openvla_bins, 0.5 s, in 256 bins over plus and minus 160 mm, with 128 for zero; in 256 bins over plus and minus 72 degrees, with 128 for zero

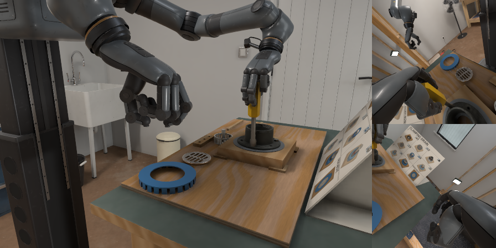R -47 6 406, 1 96 27, 96 6 -26, 9, tips 17 29 107, 25 64 109, 6 44 75, -13 40 67. L 190 -70 719, 2 96 28, 59 -24 77, 31, tips 16 -24 123, 26 -69 124, 6 -72 125, -14 -43 57. Base. Camera 319, 0 -96 -27

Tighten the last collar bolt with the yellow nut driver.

128 128 128 128 128 128 24 128 128 128 128 128 128 128 128 128 128 128 128 128 129 126 127 31 102 86 129 128 128 128 127 129 128 128 128 128 130 134 128 128 128
